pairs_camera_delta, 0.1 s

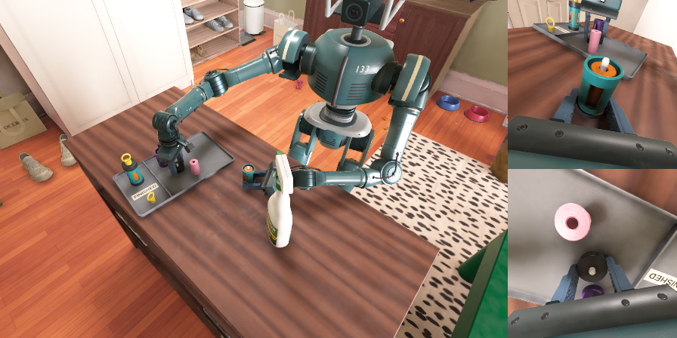R -285 -11 1057, -1 66 75, -25 72 -64, 47. L -18 40 1017, -88 4 47, 31 -70 64, 46. Base. Camera 800, 0 -67 -75

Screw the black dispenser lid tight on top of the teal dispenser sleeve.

R: position x=+0 y=-4 z=-5 grip=-8 | L: position x=+0 y=+0 z=+0 rotation rx=+0.0 ry=+0.0 rz=-0.1 grip=-9 | base forward=+0 left=+0 turn_left=+0.0
